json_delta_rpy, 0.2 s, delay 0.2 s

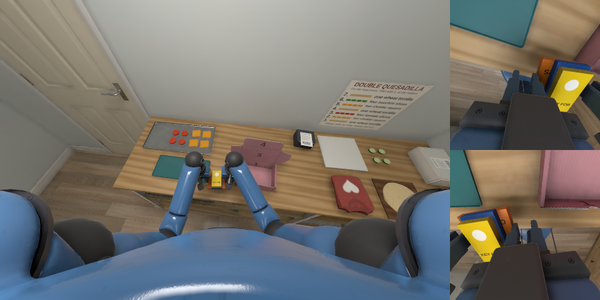R 409 -25 131, 0 7 -100, 0 -100 -7, 24. L 410 114 132, 0 -6 -100, 0 -100 6, 24. Base. Head 0 57. Camera 100 0 909, 54 0 -84, 0 -100 0

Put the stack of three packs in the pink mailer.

{"right": {"grip": 0.28}, "left": {"grip": 0.28}, "base": {"forward": -1.8, "left": -6.5, "turn_left": -0.3}}
